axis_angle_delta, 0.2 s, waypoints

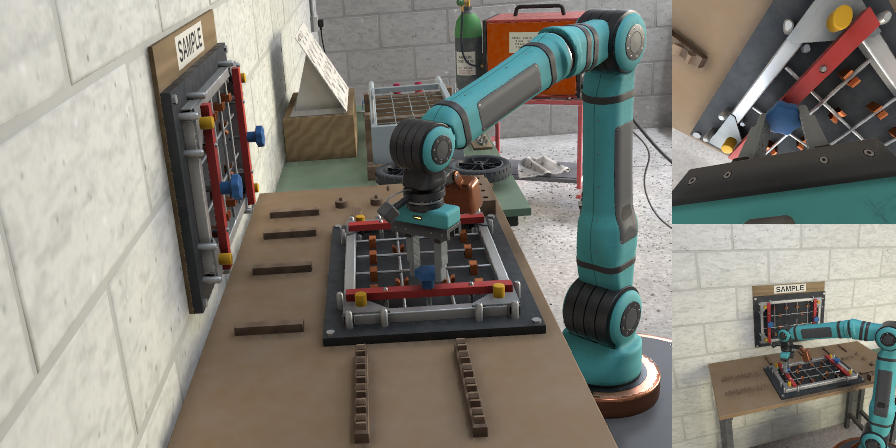R 429 407 83, 0 -1 -100, 86 -51 0, 40. Camera 380 1728 663, 14 -93 -34, -99 -12 -8

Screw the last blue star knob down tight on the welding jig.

position: 0.0 0.0 0.0; rotation: -0.25 0.14 -0.96 0.4; gripper: 3.0
